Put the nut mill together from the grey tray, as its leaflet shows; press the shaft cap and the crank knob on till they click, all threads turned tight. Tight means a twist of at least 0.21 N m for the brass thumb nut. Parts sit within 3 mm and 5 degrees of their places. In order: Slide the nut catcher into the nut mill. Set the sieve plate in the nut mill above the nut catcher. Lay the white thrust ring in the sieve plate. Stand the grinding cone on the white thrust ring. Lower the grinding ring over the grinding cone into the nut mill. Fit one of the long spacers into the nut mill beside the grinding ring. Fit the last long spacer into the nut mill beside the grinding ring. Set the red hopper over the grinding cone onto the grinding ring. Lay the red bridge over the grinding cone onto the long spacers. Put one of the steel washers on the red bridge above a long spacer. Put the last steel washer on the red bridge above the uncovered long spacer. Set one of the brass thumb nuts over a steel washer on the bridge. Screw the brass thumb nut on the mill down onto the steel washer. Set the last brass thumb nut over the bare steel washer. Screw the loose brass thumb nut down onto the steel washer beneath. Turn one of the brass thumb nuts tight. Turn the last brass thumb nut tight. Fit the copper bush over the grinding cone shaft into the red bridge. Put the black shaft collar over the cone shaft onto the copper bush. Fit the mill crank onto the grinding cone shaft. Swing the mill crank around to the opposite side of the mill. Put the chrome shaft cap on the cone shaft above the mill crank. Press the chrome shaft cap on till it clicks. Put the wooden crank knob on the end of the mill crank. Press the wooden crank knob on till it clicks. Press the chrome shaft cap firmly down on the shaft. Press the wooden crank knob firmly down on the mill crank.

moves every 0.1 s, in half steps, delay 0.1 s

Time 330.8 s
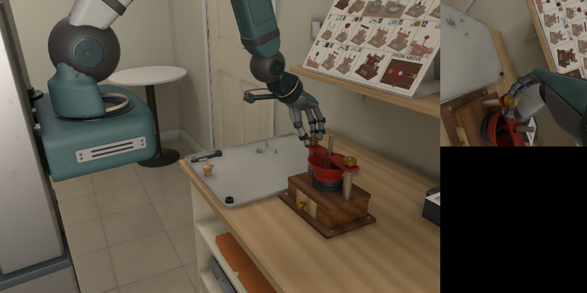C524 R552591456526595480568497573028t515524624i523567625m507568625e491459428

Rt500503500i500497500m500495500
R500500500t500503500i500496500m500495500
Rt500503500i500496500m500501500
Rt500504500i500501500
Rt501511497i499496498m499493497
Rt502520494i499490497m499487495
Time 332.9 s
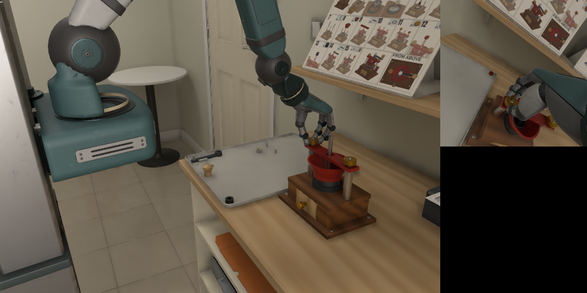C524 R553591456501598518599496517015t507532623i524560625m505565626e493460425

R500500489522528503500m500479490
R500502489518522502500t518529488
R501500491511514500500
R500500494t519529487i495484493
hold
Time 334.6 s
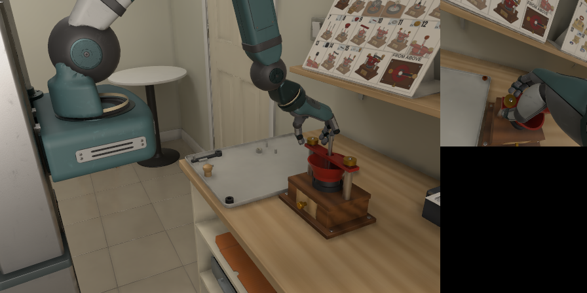C524 R553591455504595532600497498037t514521624i524573625m506574625e494460425

R501500504480478498500
R500498506465456496500
R499498509454442491500
R499498509453436487500
R496500508454434482500
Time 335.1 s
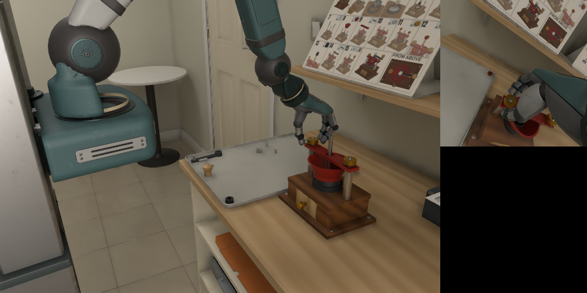C524 R553591455502600507595496531036t515521624i524573625m506572625e492459426

R496500508458436477500
R494500506466446476500
R495502504474458480500t500504500i500495500m500496500
R497502503485476488500
R498500501496492495500t500504500i500495500m500496500
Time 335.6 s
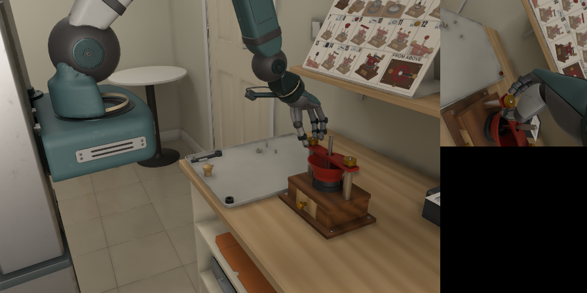C524 R552591456524595481569497572033t515523624i524570625m506571625e491459428

Rt500503500i500495500m500496500
Rt500503500i500495500m500496500
Rt500503500i500495500m500496500
Rt500504500i500499500m500495500
Rt500501500m500501500
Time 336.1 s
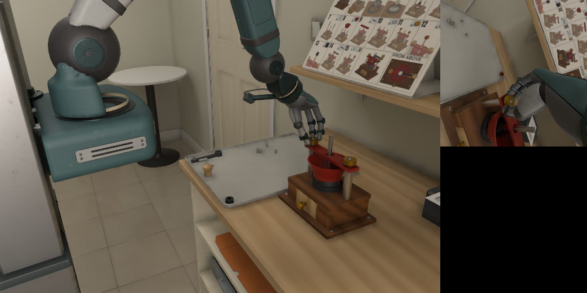C524 R552591456525595481568497573022t515527624i524564626m506565626e491459428

Rt501511497i499493498m500495498
Rt502523492i498487496m499489495
R500500500501502502500t502528489i497484494m499485493
R502500499506510506500
R504500499512520511500t502528489i497484494m500485493
R503498497515526514500m500485494
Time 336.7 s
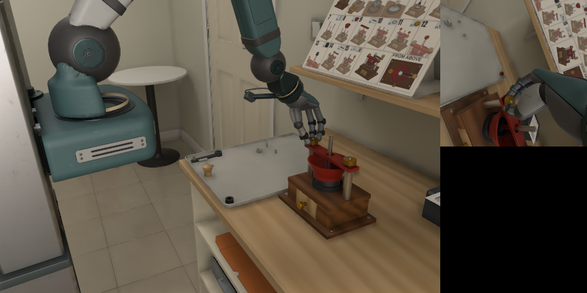C524 R552591456520597483573497568018t515530624i523562625m506564624e491459428

R505498496518530515500t504531487i498483494m500484493
R504498494520530514500
R504498494519532512500
R502500495521532512500i497486495m498483493
R502500493520532510500
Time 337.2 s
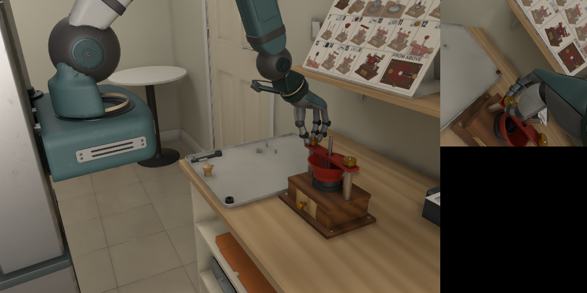C524 R553591456505600497589497546017t511530624i525559625m508564625e492459426

R501500491522532509500t510532487
R501500491522532507500
R503500490522532507500
R502500489524532507500t513531487m498480492
R500502489525532504500
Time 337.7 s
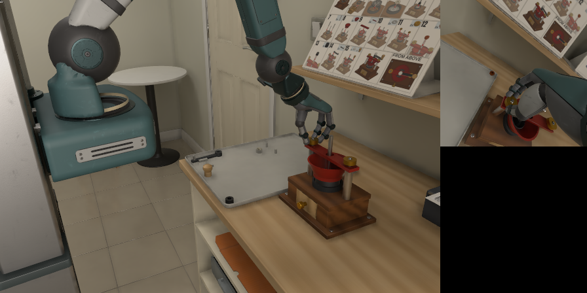C524 R553591456501599515598496519016t509531623i525559625m507566625e492459425

R500502489524530502500
R501502491522526503500t515530487i496487494m498480491
R501502491518522502500
R501500491511514500500
Rt516530487i495485494
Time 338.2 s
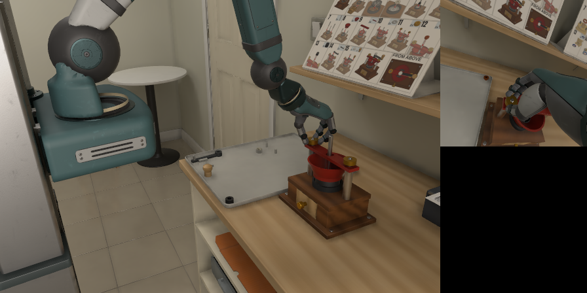C524 R552591456504595531600496499016t509532623i526560625m506566625e493460425

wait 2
Rt509516495i498492497m499489496
Rt499500500i501500500m500499500
Rt500498500i501502500m500502500
Rt500496500i500504500m500504500
Rt503491500i500511499m500509499
Rt505490501i499511499m500509500
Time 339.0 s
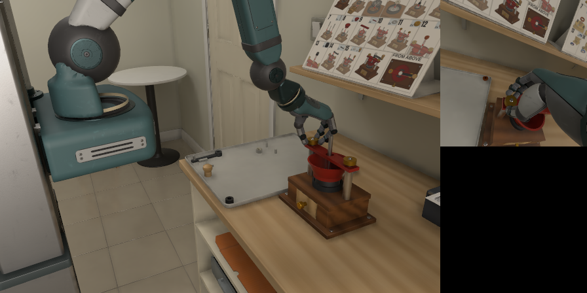C524 R553591455504595531600496498026t509527623i526566625m506571625e494460425

Rt505494501i498508500m500506500
Ri498502500m500498500
hold
hold
R513474506
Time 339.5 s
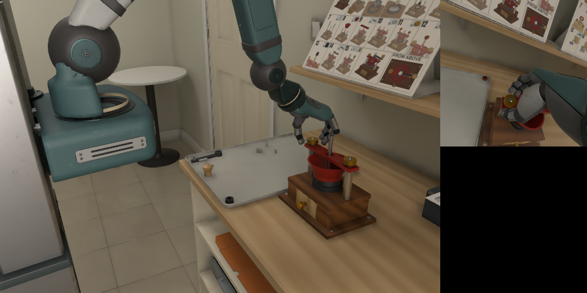C524 R553591455504595531600496498037t514521624i524573625m506573625e494460425

R528452513t501500500i499501500m500501500
R547458530496492499500t501507499i499498500m500498499
R560482545489484500500t501502500m500498500
R552508552484476497500t501509499i500496500m500496500
R532524550482472496500t500498501i500499501m500499501
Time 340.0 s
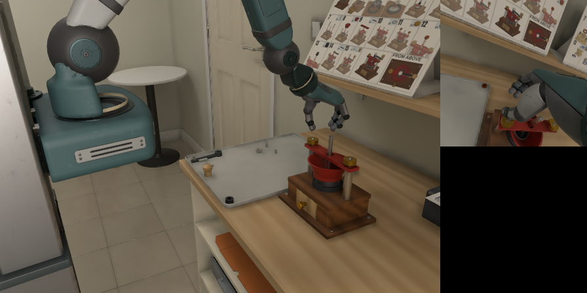C524 R563584462502596527600496506032t515524624i523571625m506571625e493460426

R516532545481470494500t500507499i500497499m500497499
R513534544481470494500t500496501i500501500m500501500
R517542547481468494500
R524550551481470494500t500495501
R538562552483474495500
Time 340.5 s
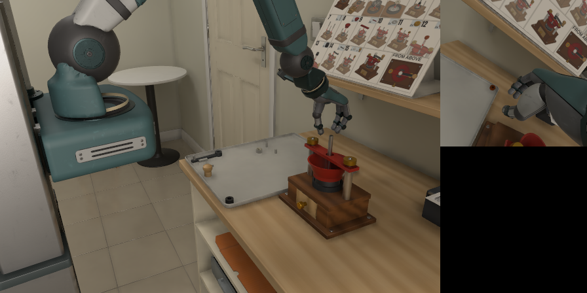C524 R569595475501600508593496537031t515524624i524571625m506570625e500470434

R550572552486478496500
R563576546492486496500
R569574539497494497500
R564566531
R555556525
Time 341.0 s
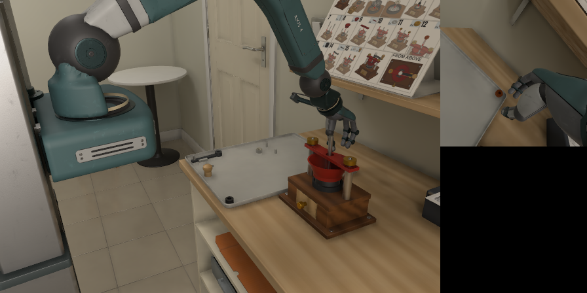C524 R583612485502600501588497547032t515523625i524571625m506571625e511493442

R542540517
R529526511
R515512505
hold
hold
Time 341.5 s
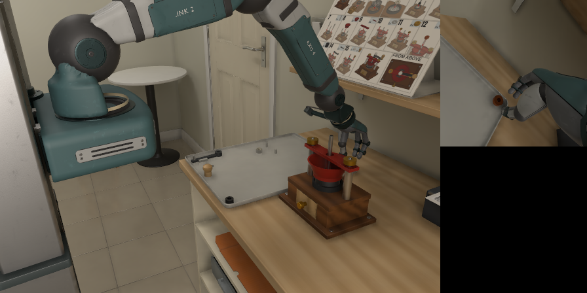C524 R591620488503600501588497547032t515523625i524571625m506571625e514503443

hold
hold
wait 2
R496514512500498500500
R491528522500496500500
R490532519
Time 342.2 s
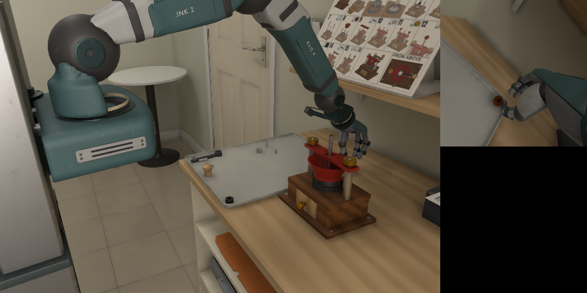C524 R590622490503600501588497548032t515523625i524571625m506571625e513505444

R494524508
R493512498
R487506494
R485500493
R487500492
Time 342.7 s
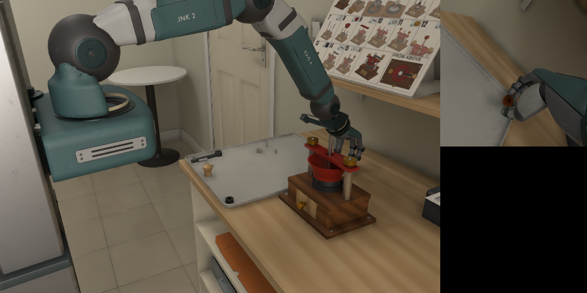C524 R588626491503600502587496549032t515523625i524571625m506571625e513507445

R492506494
R497512499
hold
R500504500
hold
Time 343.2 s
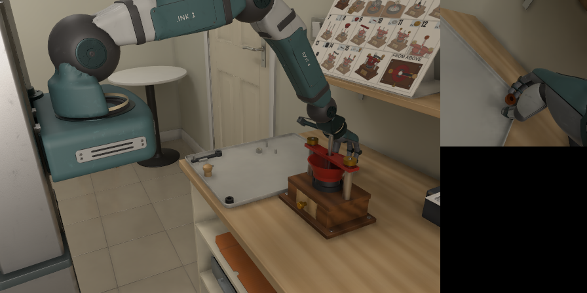C524 R587628490503600502587497549033t515523625i524571625m506571625e513507445

Rt500506500i500496500m500496500
hold
Rt500506500i500496500m500496500
Rt500505500i500495500m500496500
Rt500504500m500496500
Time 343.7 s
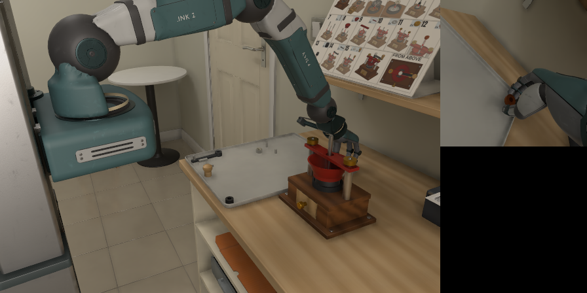C524 R587628490503600502587497549023t515529625i524567625m506567625e514507445

Rt499500500i500495500m500496500
Rt500503499i500499500m501500500
Rt500508498i500498499m500499499
Rt501513496i499497498m500497498
hold
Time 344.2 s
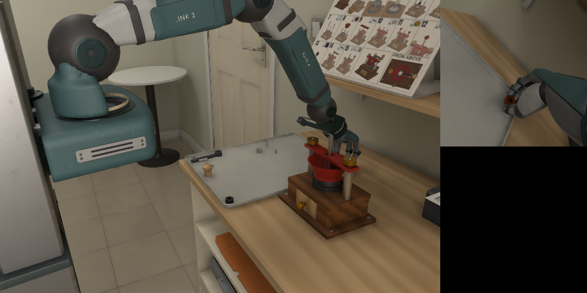C524 R586628490503600502587497549019t515531624i524565625m506565625e514507445

Ri499494499m500495498
Rt501509498
hold
hold
hold
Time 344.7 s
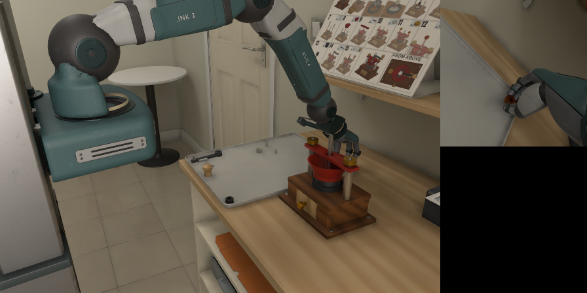C524 R587628490503600502587497549018t515531624i524565626m506565625e514507445

R495470485
R489442468500504500500
R481422447500506500500
R474420433500508500500
R474416426500510500500
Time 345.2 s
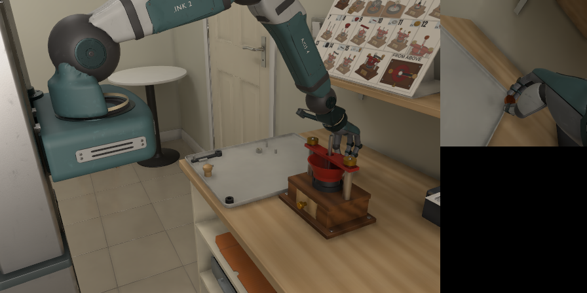C524 R584616482504600502589496546018t515531624i524565626m506565625e511491440

R473416423501510502500
R473416423499510503500
R473418423499512503500
R475418422499512503500t502510497
R472420421498512501500
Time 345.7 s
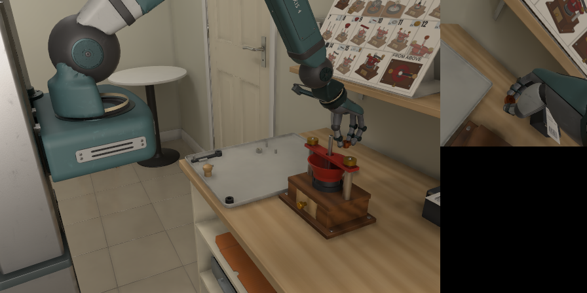C524 R576594463504600502593496537018t515531624i524565626m506565625e501469428

R466422421500512500500
R456428424500512500500
R446446432499510503500
R441464442499508503500
R450482460
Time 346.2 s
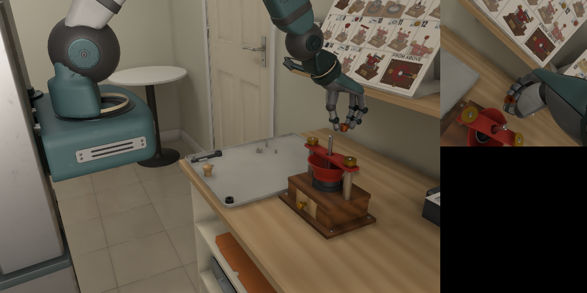C524 R564576443504600501596496527018t516532624i524565626m506565625e486453417

R464492477
R483498489
R494500496
R499500498
hold
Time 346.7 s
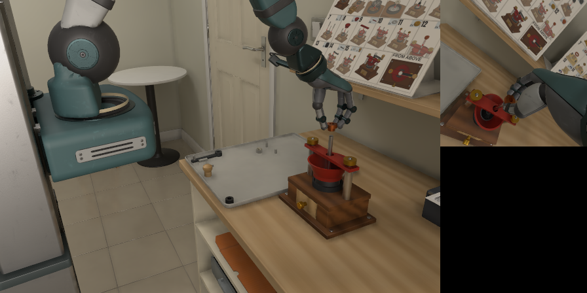C524 R559575440503600501596497526018t516532624i524565626m506565625e483451416

R502500499500500500500
hold
R500500500
hold
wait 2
R500506500
